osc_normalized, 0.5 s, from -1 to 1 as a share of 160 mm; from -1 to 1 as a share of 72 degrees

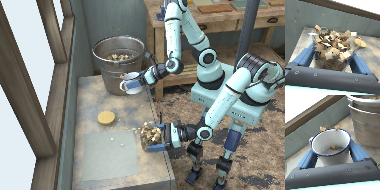R 337 -357 1010, 35 -80 -49, -94 -31 -16, 81. L 508 -136 911, 52 -81 -27, -83 -55 6, 90. Camera 1086 274 1748, -61 -47 -64, -59 81 -3

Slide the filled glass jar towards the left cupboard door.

[0.114, 0.066, -0.529, -0.129, 0.025, 0.049, -0.52, 0.036, 0.074, -0.212, 0.017, -0.017, 0.017, -0.72]
